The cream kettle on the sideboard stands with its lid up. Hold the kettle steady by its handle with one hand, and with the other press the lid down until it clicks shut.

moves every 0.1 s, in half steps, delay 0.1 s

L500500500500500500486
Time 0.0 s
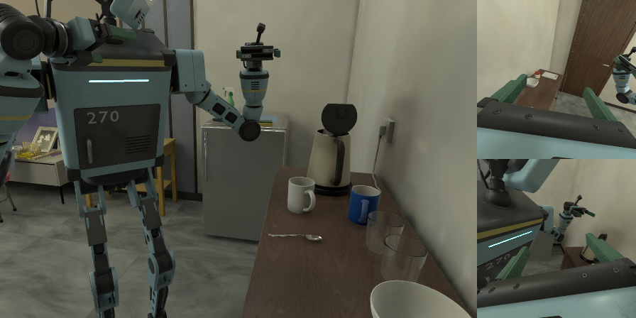C518 R430496435544507589584461462110e366557398 L516496499503508400400505498110e511568565

L509510498503496500500
L520524493507488502480
L534540487511480504500
L544552483515474503485
L552560481518470503500
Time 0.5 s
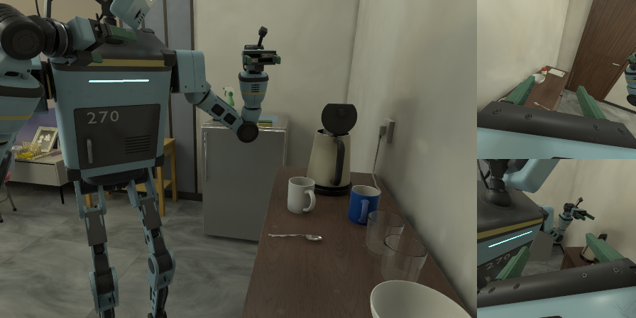C518 R430496436544507589584461462110e366557398 L523504496516516403401504485068e508570567

L557560483518468506490
L557560483518468506500
L555558484518470506500
L555560484517470504500
L552560484518468503500
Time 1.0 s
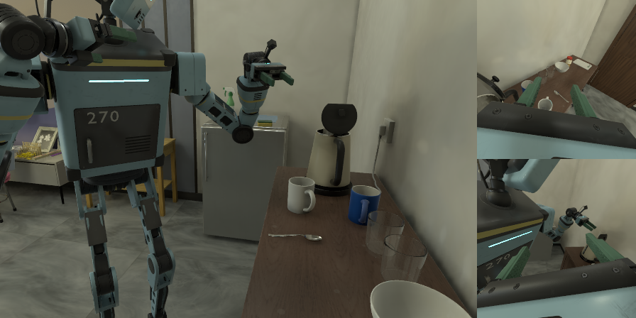C518 R430496436544507589584461462110e366557398 L538520492541532415409504458058e504571572

L547560484520468504500
L542560485518470506500
L541562486517470504500
L542560488518470503500
L543560489517470504500
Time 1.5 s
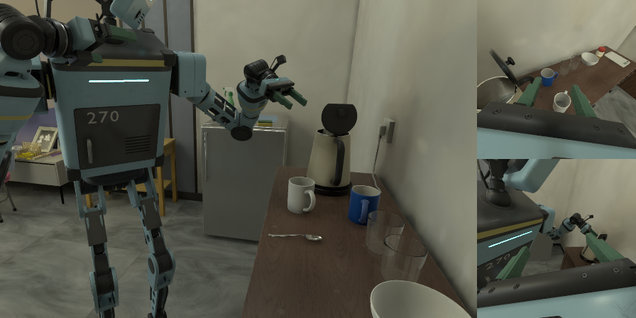C518 R430496436544507589584461462110e366557398 L550537488561547436425510435058e506568574

L545558488517468504500
L545558488518468506500
L545558488520470504500
L545558488518470503500
L544558486517470504500e535470467
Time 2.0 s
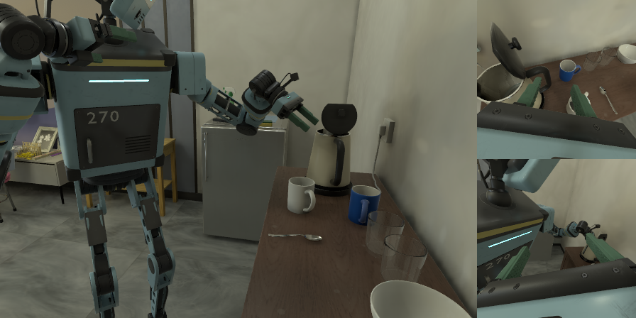C518 R430496436544507589584461462110e366557398 L563553485574558465446520418058e514562569

L544558486517470507500e538462467
L543558489518470506500e535464462
L538552489517474504500e526478457
L529542491513480502500e519490460
L519526494507488502500e511494472
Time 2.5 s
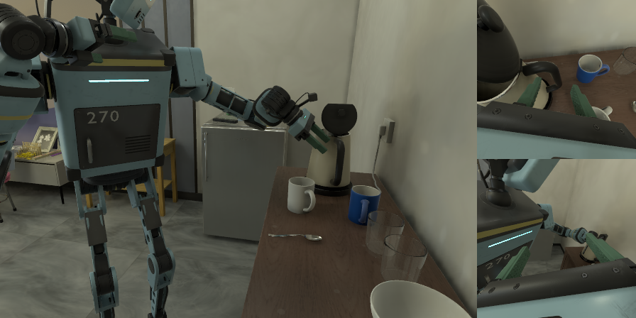C518 R430496435544507589584461462110e366557398 L574567482577564494467531411058e522554558

L506512498504494502500e504498489
hold
hold
L502504499
L514526498e503490510
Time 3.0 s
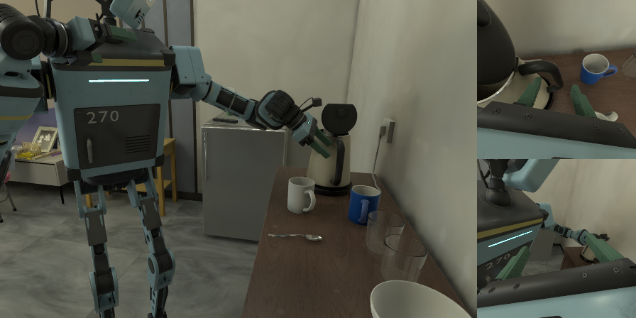C518 R430496435544507589584461462110e366557398 L575568481577564497469532410058e523554557

L527550498e507478515
L534554500e506482510
L536548498e501496502
L536540498
L536532498
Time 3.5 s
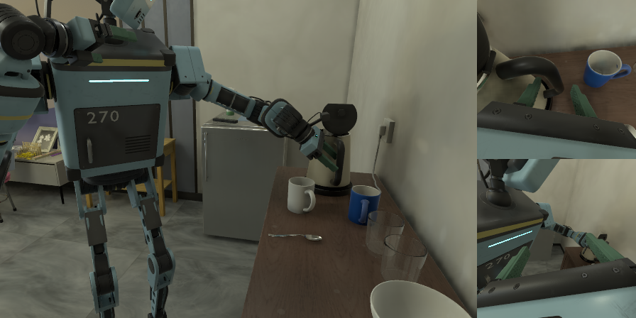C518 R430495435544507589584461462110e366557398 L583581481576564497469532410058e524552557

L530526498
L524520498
L513512500
hold
L500500500
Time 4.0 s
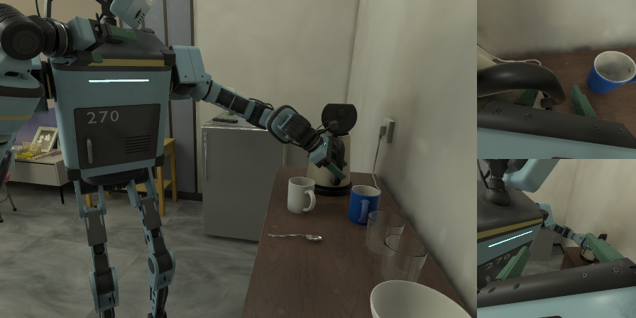C518 R430496435544507589584461462110e366557398 L589586481576564497469532410058e523553556

L500498500500500500460
L500500500500500500460
L500500500500500500460
L499500498500500500463
L500498503
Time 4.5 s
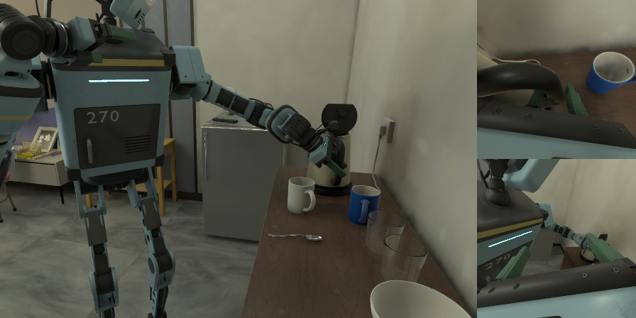C518 R430496435544507589584461462110e366557398 L589585480576564495469530410035e523553556

L501486504
L501470504
L500444503
L498422504
L494410502516500497500
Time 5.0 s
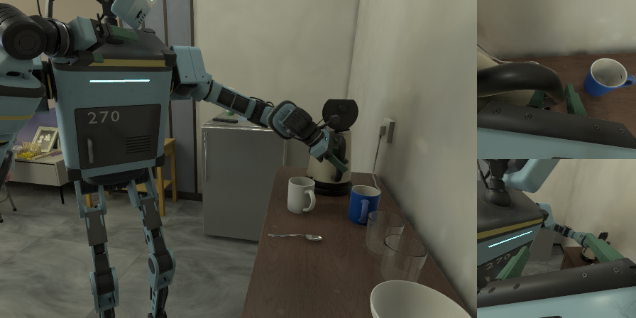C518 R431495436544508589584461462110e366557398 L589577481576565494469528409035e525550557

L495414504513500497500
L497436503
L497456503
L496474501
L497486503511500498500
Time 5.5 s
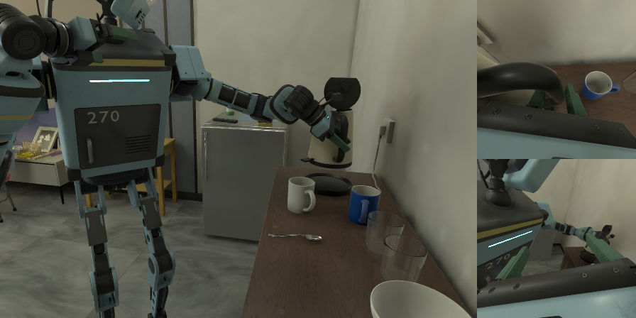C518 R430496436544507589584461462110e366557398 L589563481576564495469529409035e527546555

hold
L497492503514500498500
hold
hold
hold
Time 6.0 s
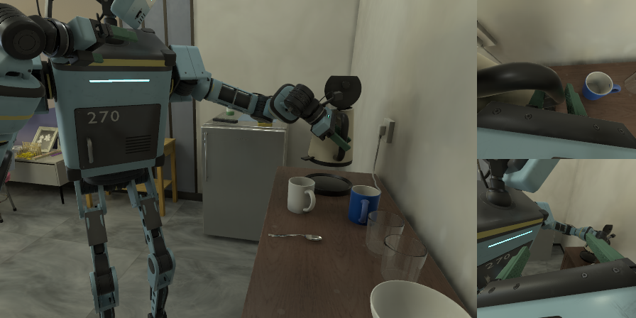C518 R430496435544507589584461462110e366557398 L589563480576564496469531410035e527547555

L495494504513500500500
L486488493513504500500
L469480474509512498500
R503504495501504502478 L450472451504520499500
R515510487501512507500 L434470435504526499500
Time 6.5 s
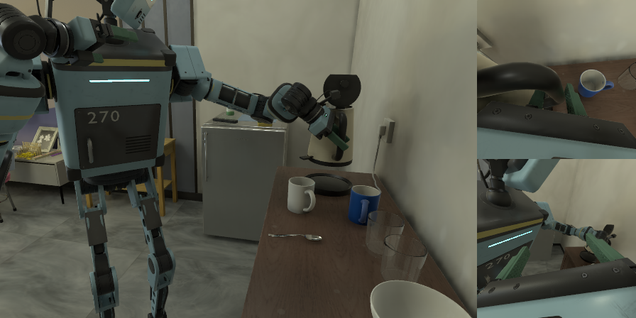C518 R431496435545507589584462461110e366557398 L583561474576565489462530412035e527547553

R530518480501520510460 L426476426506528500500
R539524472502528514470 L421486423507530499500
R545530469503532516462 L418492423509532498500
R546530468503532516500 L419492424510532497500
R546528468503532516469 L416492424510532497500
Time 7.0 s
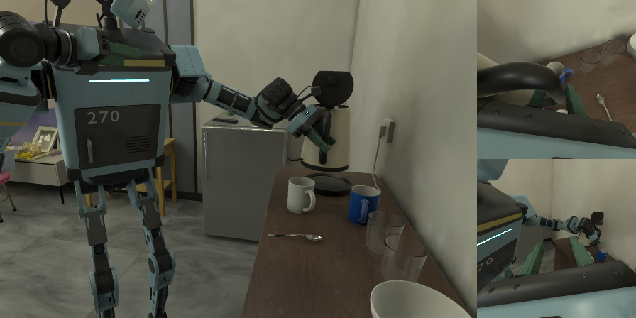C518 R442502428564513576576473441044e361557397 L563559453569565468439528426035e526552542

R545528467502534517500 L418492426509532498500
R544530465502534517470 L416494427507534496500
R545530467503532516500 L416492427509534495500
R545530467503532516500 L416492427509534495500
R544530465502532517500 L416492427506536495500
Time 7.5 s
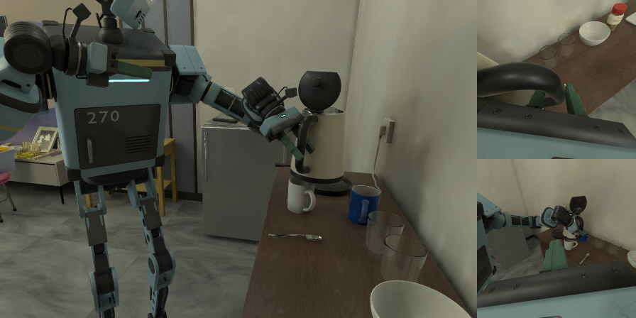C518 R455510419581523554558485420000e359555395 L541559432554567449418527449035e524556529

R542530466502532517500 L416494430506536495500
R541528468502532517500e510490497 L419492433508536493500
R542528466502534517500 L420490434506536492500
R542530466503534516500 L420492434503538492500
R539530466503532516500 L421502436503536492500
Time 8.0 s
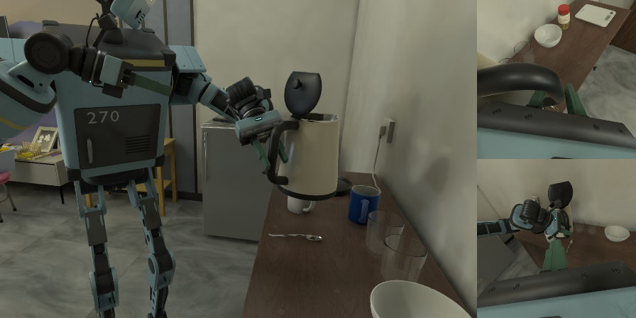C518 R468518410589535529532494406000e361552394 L520559413533567434405525479035e520557515

R539530466502532517500 L424516436503536492500
R539530466502532517500 L429532439503536492500
R541530468502532517500 L436550444502534490500
R545532467502532517500 L443562452501530492500
R551536467502532514500 L455570463501526492500
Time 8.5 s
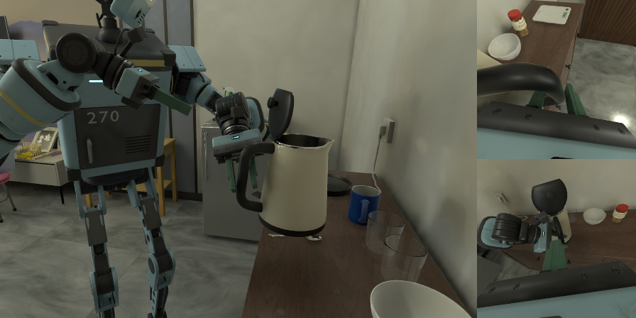C518 R480527400587549503504499400000e370547394 L502571396509568427403524510035e514561506

R557544472502526511500 L468570472499520490500
R565546481501514507500 L479566481499512490500
R565544489500506503500 L487552490499506490500
R554536496 L497530500
R534524500 L501512504500502487500
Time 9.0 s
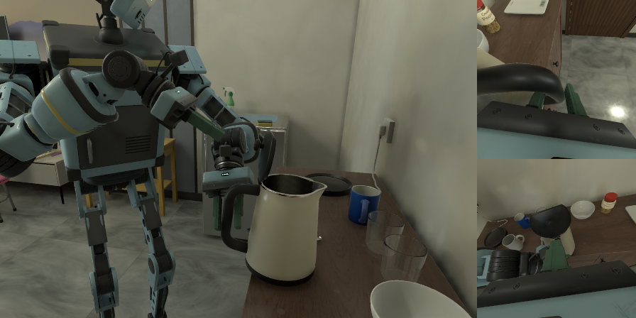C518 R496538395583555493491500400000e382546399 L496588390501568426405523521035e509567505

R514510501
L503496503497500490500
hold
hold
hold
